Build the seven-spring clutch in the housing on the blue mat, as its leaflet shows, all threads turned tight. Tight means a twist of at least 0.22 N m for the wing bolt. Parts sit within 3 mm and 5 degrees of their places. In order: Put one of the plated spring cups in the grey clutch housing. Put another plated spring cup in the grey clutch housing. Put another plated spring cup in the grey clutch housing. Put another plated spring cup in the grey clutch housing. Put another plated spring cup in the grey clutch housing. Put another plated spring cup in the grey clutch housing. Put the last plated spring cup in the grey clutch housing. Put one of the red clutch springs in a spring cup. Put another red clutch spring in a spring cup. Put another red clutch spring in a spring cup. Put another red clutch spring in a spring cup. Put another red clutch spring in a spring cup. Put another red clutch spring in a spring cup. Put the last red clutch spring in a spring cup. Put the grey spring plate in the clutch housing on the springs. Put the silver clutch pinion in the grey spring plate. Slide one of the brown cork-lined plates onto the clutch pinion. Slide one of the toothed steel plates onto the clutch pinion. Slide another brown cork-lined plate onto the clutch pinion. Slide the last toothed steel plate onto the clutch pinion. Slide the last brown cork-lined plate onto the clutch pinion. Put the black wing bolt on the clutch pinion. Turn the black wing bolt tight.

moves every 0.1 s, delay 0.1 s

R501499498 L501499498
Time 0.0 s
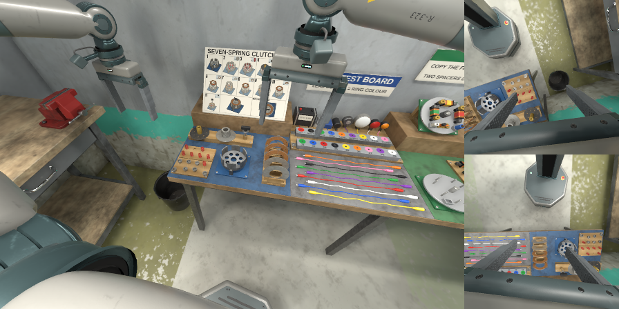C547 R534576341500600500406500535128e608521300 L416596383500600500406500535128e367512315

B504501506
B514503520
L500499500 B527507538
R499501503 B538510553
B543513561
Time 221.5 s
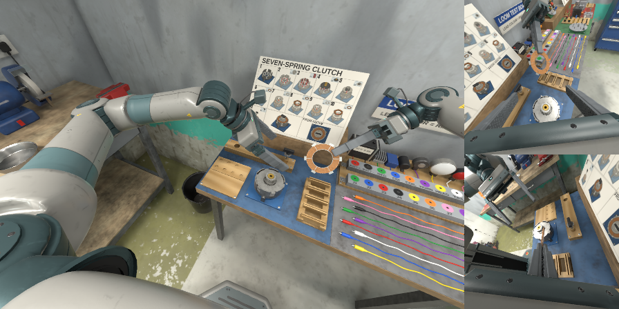C547 R580608350421561492542563565002e646561270 L537604348570571506508500400126e407575351

R470499494482507516500
R470499494482507516500 L500499499
R470500493481506516500
R470500493481506516500
R470501493481506516500
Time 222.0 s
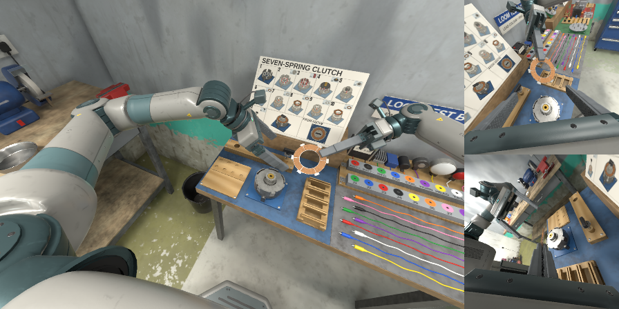C547 R569608348410541486532584544002e643569272 L537604348570571506508500400126e407575351

R469501494482506516500
R469501495482507516500
R468501496482507516500
R468502497481507516500
R466502500482506516500e488527503
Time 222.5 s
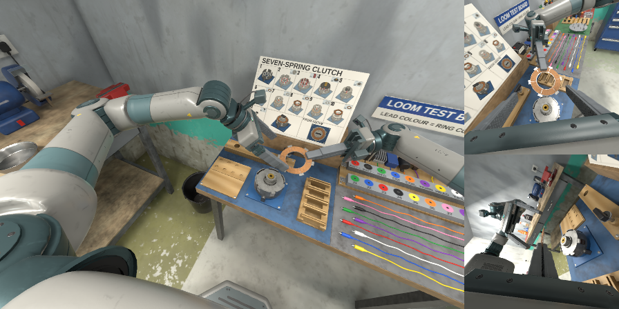C547 R557608346402518487515597520002e641579272 L537604348570571506508500400126e407575351

R465502503483505515500e486526504
R466501505488504511500 L499502499
R471501505492503507500 L499505499
R480500504 L499507499
L500507499
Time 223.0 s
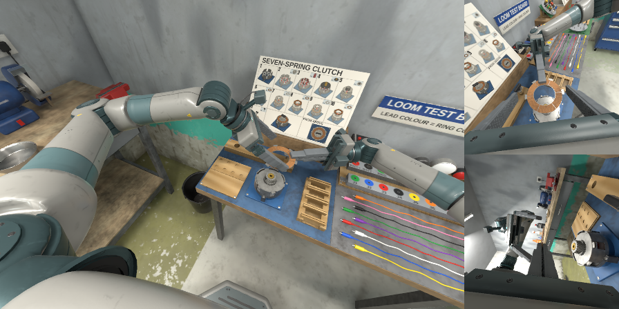C547 R545609347400500491500600501002e637588273 L537604348570571506508500400126e407576351

L500505499
hold
hold
hold
hold
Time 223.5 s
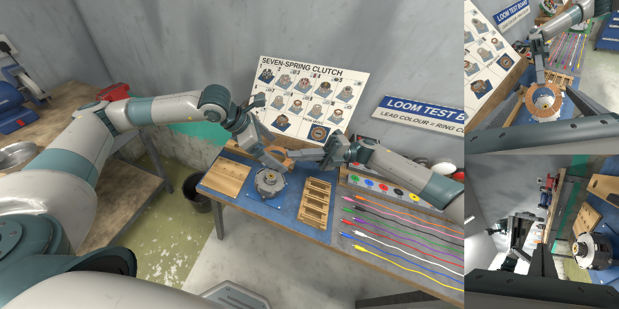C547 R543609348400499492499600500002e636589274 L537606348570571506508500400126e407577351

L500503497
L501505496
L501506496
L501503497
hold
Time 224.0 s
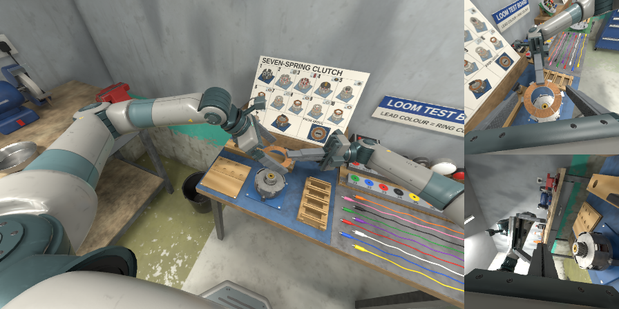C547 R543609348400499492499600500002e636589274 L537608347570571506508500400126e407578351

hold
L500499498500500500477
hold
hold
hold
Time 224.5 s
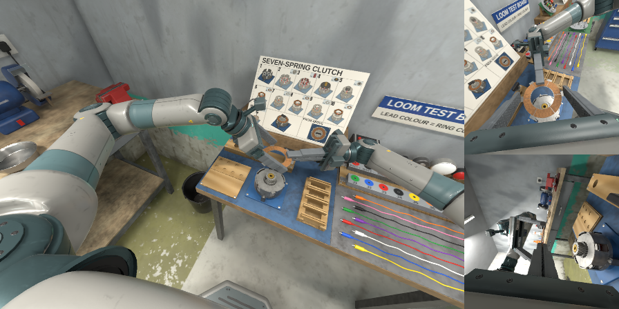C547 R543609348400499492499600500002e636589274 L537608347570571506508500400111e407578350

hold
hold
R500499499500500500516 L500499499500501500490
hold
hold
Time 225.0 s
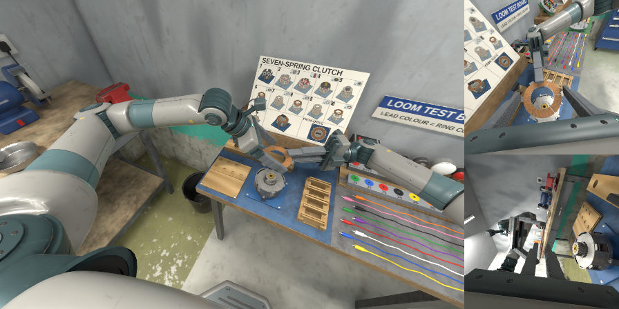C547 R543609348400499492499600500018e635589274 L537608347570571506508500400111e407578351

hold
R504499499
R511499499
R520499500502499497500
R528500501504497494500
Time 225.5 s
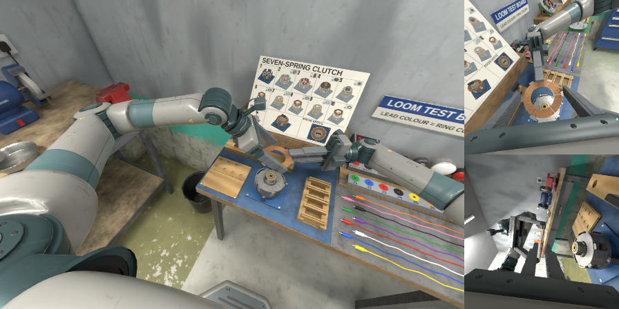C547 R545609348400499492499600500018e636589274 L537608347570571505508500400111e407578351

R530502502507494489500
R527504503510491485500
R521504506512489482503 L499503499
R516504509514488480500 L499510499
R511504513514488480503 L499520499
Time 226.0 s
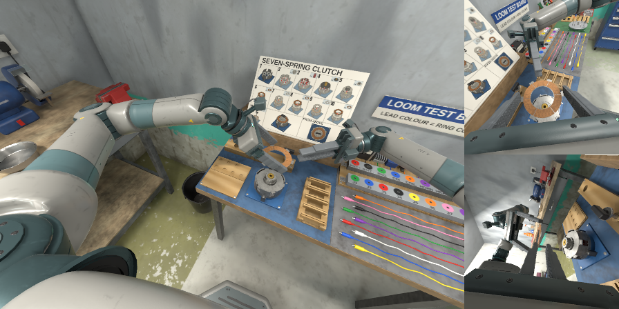C547 R555611350403516484515598512021e636582277 L537608347570571505508500400111e407578351

R506504515514487480500 L499529499
R502504517514488480500 L499536499
R499504517514488479500 L499540499e497522491
R498503518514488479504 L499542499e497521491
R498503517514488479500 L499543499500499500500
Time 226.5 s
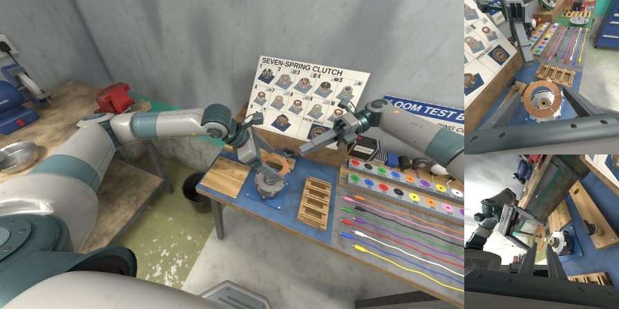C547 R557613356414545475536587533028e629571288 L537620347570571505507500400111e406585348

R499503518514488479500 L500540499
R499503518514488480500 L500534499
R499503519514488480500 L500527499
R499503519514488480500 L499522499
R500504520514488479500e472470520 L500515499
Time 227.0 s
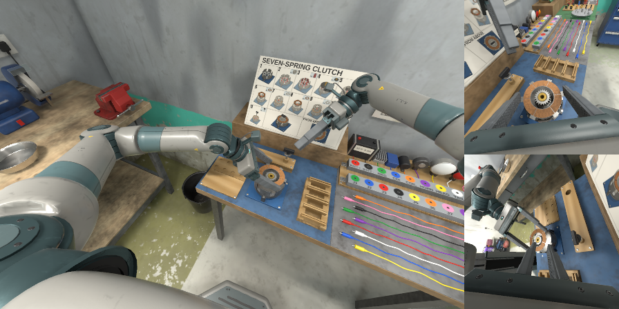C547 R557614363434570472549568554028e621559297 L537634347570571506508500400111e405592344

R500504520514488479500 L500509499
R501505520515488479500 L500504499
R501506520514488480500
R501508519514488480500
R501510519514488480500
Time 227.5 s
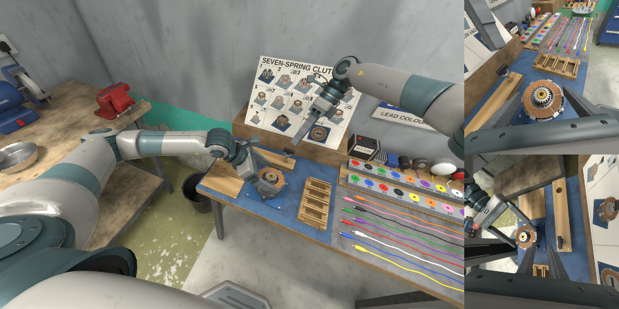C547 R557617371459589479554542573028e612549304 L537638347570571506508500400111e405595343

R502512517515488480500
R502514515515488480500
R503517513514488480500
R504521510514488480500
R504524506512490483500
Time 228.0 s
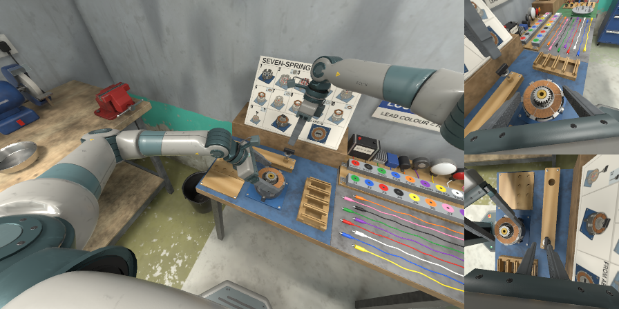C547 R557622378487599492549514586028e605542307 L537638347570571506508500400111e405595343

R503525503508493489500
R502521501505496494500
hold
R501506499
hold
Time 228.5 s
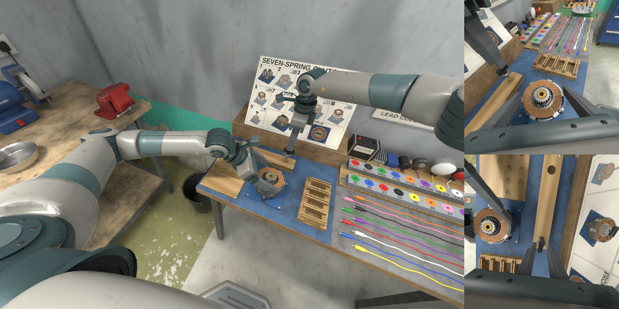C547 R558630379500600500543500591028e602542308 L537638347570571506508500400111e405595343

hold
hold
hold
hold
R501499498 L501499499
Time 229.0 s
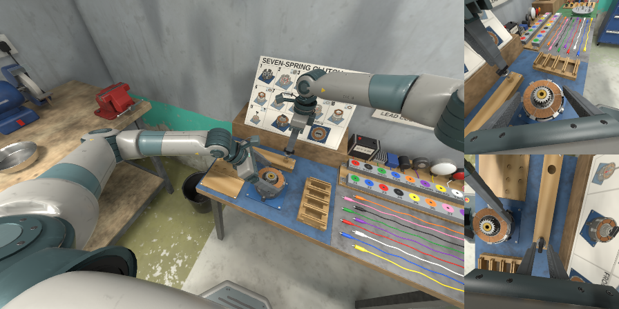C547 R558631379500600501542500591028e602542308 L537638347570571506508500400111e405595343

hold
hold
hold
hold
L501501498
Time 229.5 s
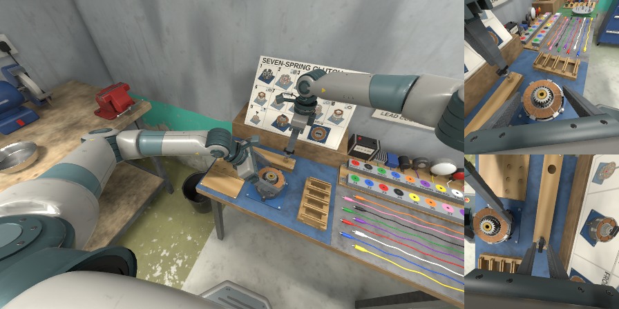C547 R558631379500600500543500591028e603542308 L537638347570571506508500400111e405595343

L502503498
L502504498
L502504498
L501504498
L501504498
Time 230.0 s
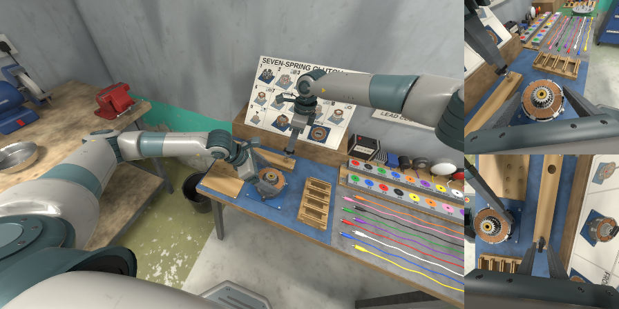C547 R558631379500600500543500591028e603542308 L538639347570571506508500400111e405596343

hold
hold
hold
R501505498 L500500499500500500512
R501511498
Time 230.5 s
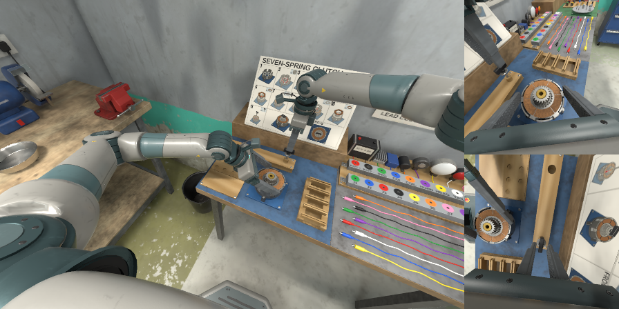C547 R558631379500600501543500591028e603542308 L538640347571571506508500400113e405596343

R501517498
R501518498 L501498499
R500514498 L501492499
R501508498500500500472 L500484499
L497474499
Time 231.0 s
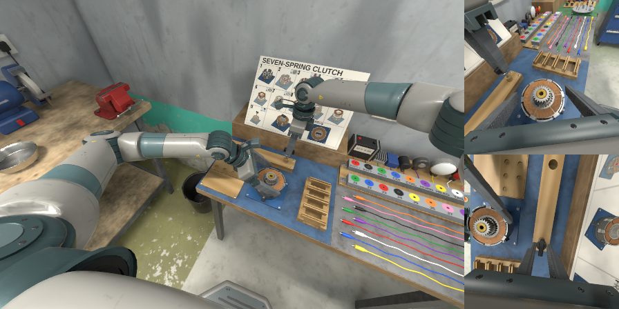C547 R559637379500600500542500591028e602546308 L538640347571571506508500400123e405596343

L492468499e494479507
L483468500
R500498499 L474471501
R500493499 L462476503
R500485499 L451481504
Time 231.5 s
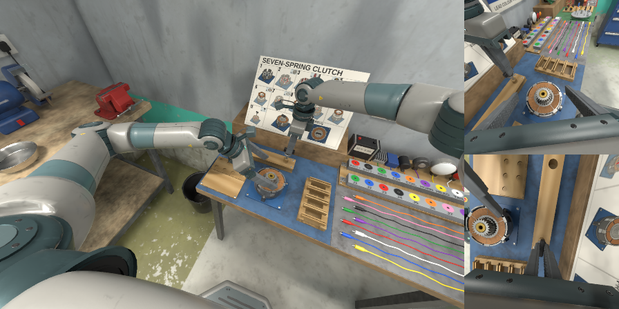C547 R559637379500600500542500591011e602546308 L532629348570571506509500400123e402589344

R500470499 L440483505
R500457498 L433485505
R500448497e499470497 L433487505e439467465
R499445495500499500500 L438488504
R496449491 L450491504
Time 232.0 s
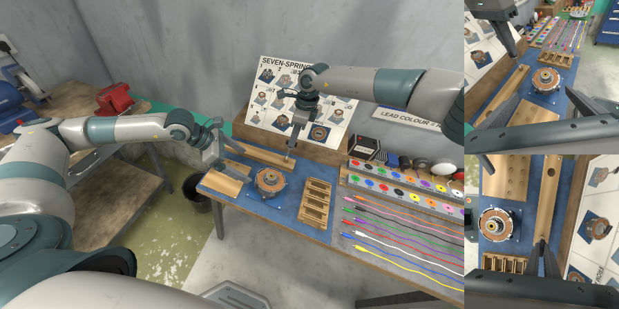C547 R558624379500600501543500591011e603540308 L509623350571571506508500400123e380579335

R493455487500498500500 L463493503
R487464480500498500500 L478496501
R482472472500497500500
R475480464
R470487457499497500500
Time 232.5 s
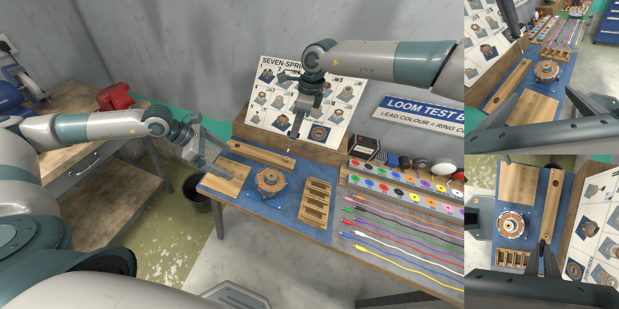C547 R554609373500600501540499592011e605529305 L498621351571571506508500400123e368572326

R465493450499497500500
R462497447499497500500
R464500449500497501500e499490498
R468503454e496492500
R476506465499498501500
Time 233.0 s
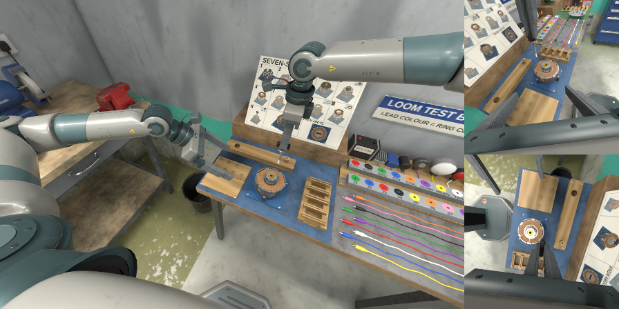C547 R541607355500600501536499593011e606523302 L497621351571571506508500400123e368571325

R484508475
R491509485
R496509492
R498507496
hold
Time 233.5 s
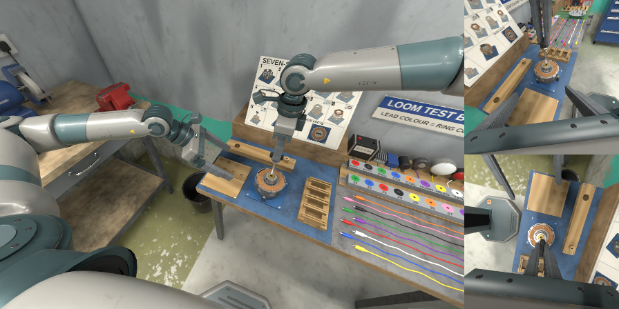C547 R536611348500600500535500594011e606522303 L498621351570571506508500400123e368572326

hold
hold
hold
R501500498
R501501498
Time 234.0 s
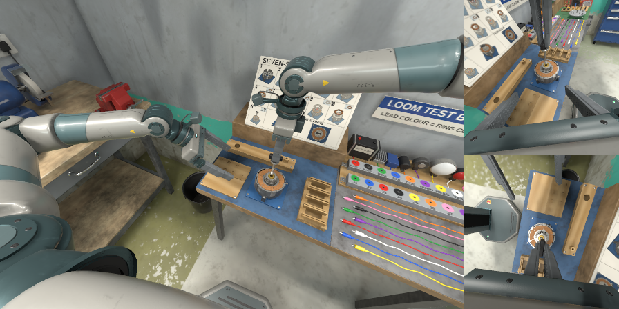C547 R535612347500600500535500594011e605523303 L498621351571571506508500400123e368572326

R501503498
R501505498
R500506498
R500507498
R500507499
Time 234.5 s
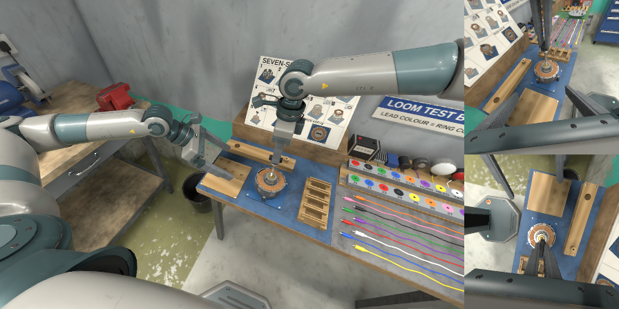C547 R535613347500600500535500594011e606524303 L498621351571571506508500400123e368572326

R501507499
R500507499
R501507499
R500507498
R501507498
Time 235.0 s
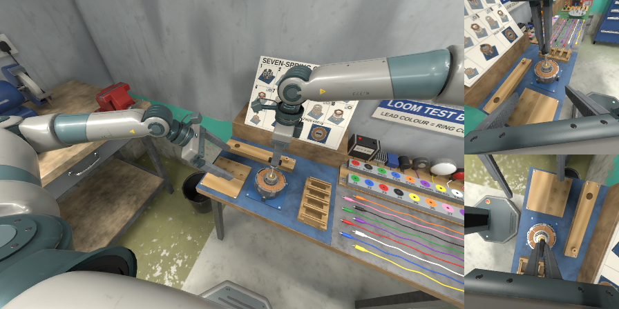C547 R535617347500600500535500594011e605526304 L497621351571571506508500400123e368572326

R500507498
R500507499
R500507499
R500507499
R501507499
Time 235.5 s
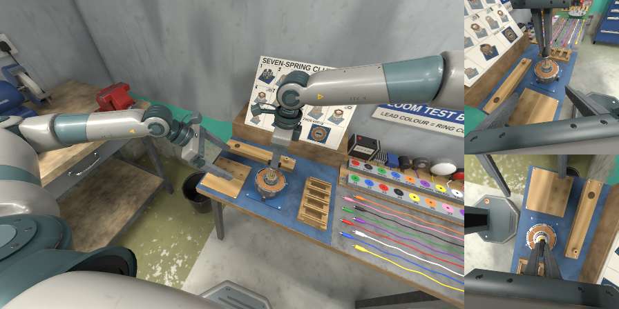C547 R535620347500600500535500594011e605528304 L497621351571571506508500400123e368572326

R501507498
R501507498
R501507498
R500507499
R500507499
